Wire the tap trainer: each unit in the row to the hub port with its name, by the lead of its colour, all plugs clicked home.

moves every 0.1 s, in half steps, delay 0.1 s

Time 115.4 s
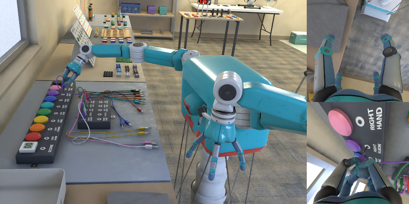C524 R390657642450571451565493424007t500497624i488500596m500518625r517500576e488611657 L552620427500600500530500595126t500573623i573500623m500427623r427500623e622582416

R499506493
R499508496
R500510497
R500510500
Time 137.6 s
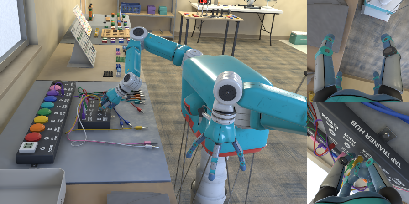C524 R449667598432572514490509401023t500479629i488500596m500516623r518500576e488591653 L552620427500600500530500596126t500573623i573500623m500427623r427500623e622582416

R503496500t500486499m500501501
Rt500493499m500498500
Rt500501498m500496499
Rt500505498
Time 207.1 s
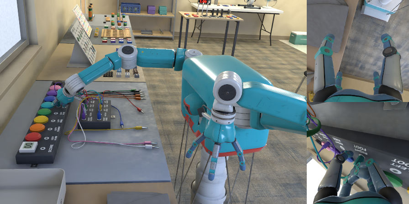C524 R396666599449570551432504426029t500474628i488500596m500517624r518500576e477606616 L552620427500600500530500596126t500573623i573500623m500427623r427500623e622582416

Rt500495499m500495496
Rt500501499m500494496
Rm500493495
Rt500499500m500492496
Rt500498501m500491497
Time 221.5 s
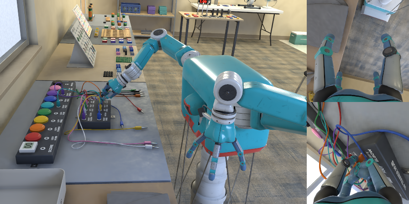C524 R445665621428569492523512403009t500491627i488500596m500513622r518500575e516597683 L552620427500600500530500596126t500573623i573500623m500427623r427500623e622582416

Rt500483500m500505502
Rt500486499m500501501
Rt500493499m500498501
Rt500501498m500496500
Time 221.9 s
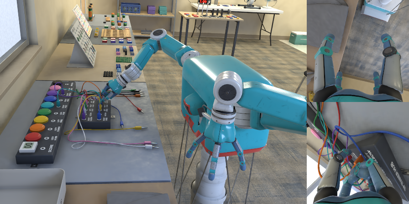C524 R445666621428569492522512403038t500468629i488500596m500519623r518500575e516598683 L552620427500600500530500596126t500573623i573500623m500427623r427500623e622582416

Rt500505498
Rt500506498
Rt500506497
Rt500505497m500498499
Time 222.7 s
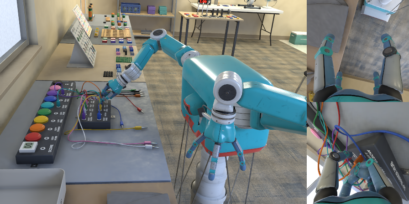C524 R446666621428569492523512403026t500475623i488500596m500515623r518500575e516597683 L552620427500600500530500595126t500573623i573500623m500427623r427500623e622582416

R564428495502500490500t500501500m500499500
R556428497503500479500m500502501
R538438502503502469500
R526452506503502463500m500502501
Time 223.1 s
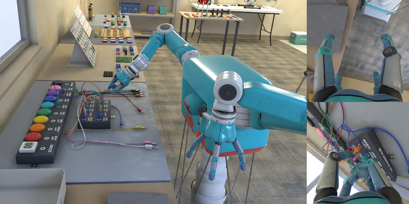C524 R457652621433574493523512403024t500475623i488500596m500513622r518500575e525589686 L552620427500600500530500596126t500573623i573500623m500427623r427500623e622582416

R520466517503500461500
R519480529505500459500
R517494535506502461500
R514506538505502462500
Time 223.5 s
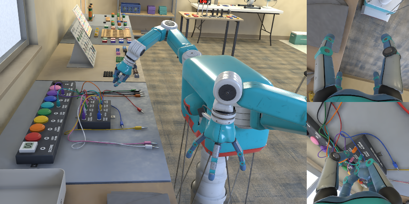C524 R462645625456590496525509404025t500476623i488500596m500514623r518500575e527585686 L552620427500600500530500595126t500573623i573500623m500427623r427500623e622582416

R510512539503502461500
R508516540503502461500t500501499m500501500
R507518539506502461500
R505518537507502462500
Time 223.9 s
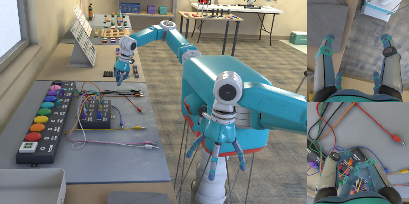C524 R465648633483599500526505403025t500476623i488500596m500514623r518500575e524586685 L552620427500600500530500596126t500573623i573500623m500427623r427500623e622582416

R505516537507502462500e468508487
R507518539505502462500e470506486
R507518539505502462500
R507518539507504462500
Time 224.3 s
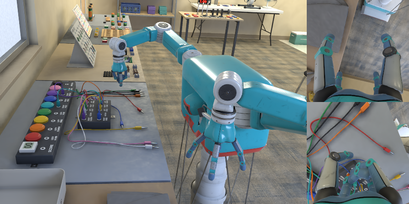C524 R467652642511599506526502403025t500477622i488500596m500515623r518500575e518588682 L552620427500600500530500596126t500573623i573500623m500427623r427500623e622582416

R507518539507504462500
R507520539507504462500
R508520538506502464500
R508522538506502464500
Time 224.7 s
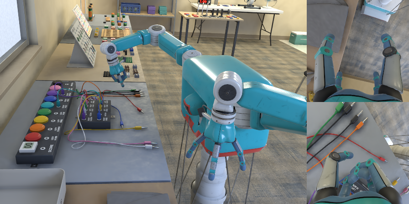C524 R468656650539592510523501403025t500477622i488500596m500515623r518500575e510592678 L552620427500600500530500596126t500573623i573500623m500427623r427500623e622582416

R510524536507504462500
R510530536507504465500
R517542535505502472500
R521548534504500480500
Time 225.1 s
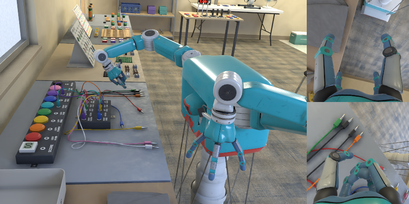C524 R471662658562577513521500402025t500477622i488500596m500515623r518500575e503598674 L552620427500600500530500596126t500573623i573500623m500427623r427500623e622582416

R517532523502500490500
R508514509
R503502503500500500500
hold
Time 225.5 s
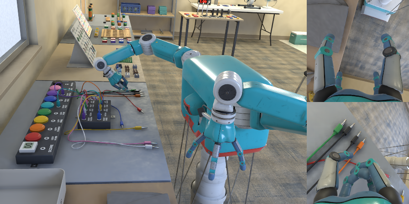C524 R474669663569571514521500402025t500477622i488500596m500515623r518500575e502603673 L552620427500600500530500596126t500573623i573500623m500427623r427500623e622582416

hold
hold
R528506502501502502500
R554516504501504502500
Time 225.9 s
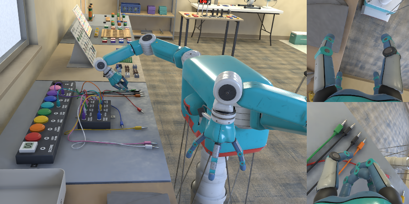C524 R474669663569571515521500402025t500477622i488500596m500515623r518500575e502603673 L552620427500600500530500596126t500573623i573500623m500427623r427500623e622582416

R568520506500504500500e537484529
R562518505500504500500
R538518505
R514518501
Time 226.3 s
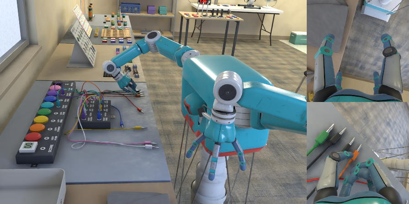C524 R487674665569571513518500402025t500477622i488500596m500515623r518500575e509600679 L552620427500600500530500596126t500573623i573500623m500427623r427500623e622582416

R502514496
R501506492
R502502487
R503500485
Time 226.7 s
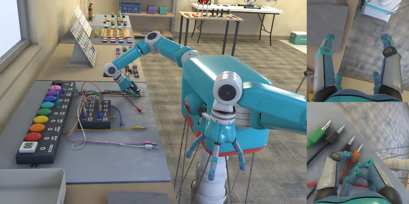C524 R488676664570571513518500402025t500477622i488500596m500515623r518500575e509601679 L552620427500600500530500595126t500573623i573500623m500427623r427500623e622582416

R502504490
R502508496t500504497
Rt500502498
Rt500499500
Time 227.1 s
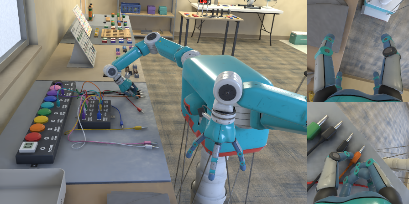C524 R488678662570571513518500402023t500478621i488500596m500515623r518500575e509602679 L552620427500600500530500596126t500573623i573500623m500427623r427500623e622582416

Rt500498502
Rt500498502
Rt500507502m500491500
Rt500514502m500484493
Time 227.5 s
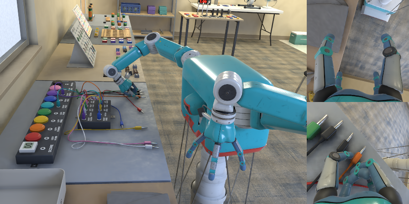C524 R488678662570571513518500402025t500477622i488500596m500515623r518500575e509602679 L552620427500600500530500596126t500573623i573500623m500427623r427500623e622582416

Rt500516500m500483491
Rt500515497m500485490
Rt500525488m500483488
Rt500529484
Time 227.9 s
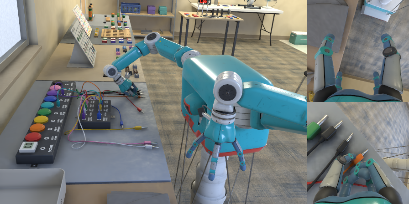C524 R488678662570571513518500402008t500485626i488500596m500507621r518500575e509602679 L552620427500600500530500596126t500573623i573500623m500427623r427500623e622582416

Rt500529483
Rt500529483
Rt500525485
Rt500520488
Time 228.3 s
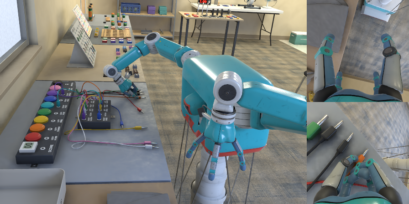C524 R488678662570571513518500402007t500493625i488500596m500514623r518500575e509602679 L552620427500600500530500596126t500573623i573500623m500427623r427500623e622582416

hold
hold
R501466502
R500432500
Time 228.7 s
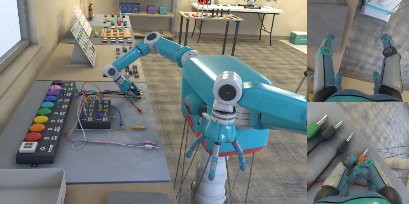C524 R488677662570571513518500402008t500493625i488500596m500514624r518500575e509602679 L552620427500600500530500596126t500573623i573500623m500427623r427500623e622582416

R496408493500500506500
R489402481499502511500
R471416459497502518500
R454438437497502524500
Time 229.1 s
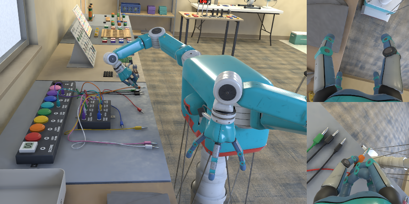C524 R486659659565575512517501401008t500493626i488500596m500515624r518500575e513595681 L552620427500600500530500596126t500573623i573500623m500427623r427500623e622582416

R444460422496504529500
R440474417496504532500e473486478
R440478417497504534500
R440478417497504534500
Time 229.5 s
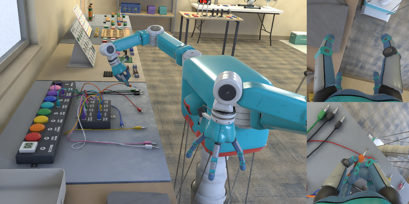C524 R474652642547588508515501401008t500493625i488500596m500515624r518500575e509592677 L552620427500600500530500595126t500573623i573500623m500427623r427500623e622582416

R439480416497504534500
R439482416499504535500
R440480414499504535500
R440480414500504534500
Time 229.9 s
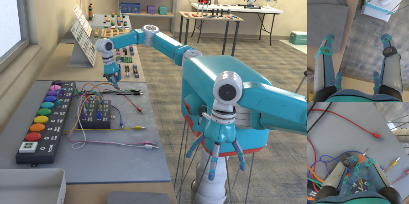C524 R460648624524597505511503401008t500493625i488500596m500515624r518500575e502590671 L552620427500600500530500596126t500573623i573500623m500427623r427500623e622582416

R442480416500504534500
R442480416500504534500e463488450
R442480416501504536500
R440480414503504534500
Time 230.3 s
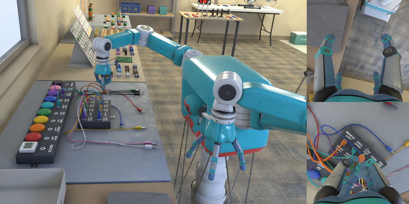C524 R447645605500600505507505400008t500493626i488500596m500515624r518500575e494589661 L552620427500600500530500596126t500573623i573500623m500427623r427500623e622582416

R442482416503504534500
R439482416503506534500
R440482414503506534500
R442482416504504536500
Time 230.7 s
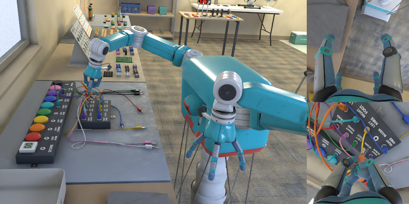C524 R434641586475597507502508400008t500493626i488500596m500515624r518500575e486588647 L552620427500600500530500596126t500573623i573500623m500427623r427500623e622582416

R442484416504504536500
R442482416506506535500
R442484416506506535500e482496405
R440484414506506535500
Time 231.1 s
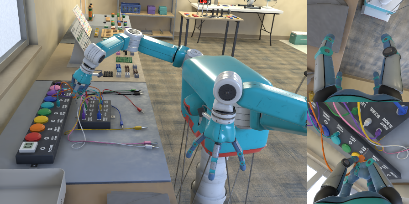C524 R421638568452587512496511401008t500493625i488500596m500515624r518500575e480588629 L552620427500600500530500595126t500573623i573500623m500427623r427500623e622582416

R440484414506504532500
R443492417506504529500
R448522429505504522500
R459554446503504516500
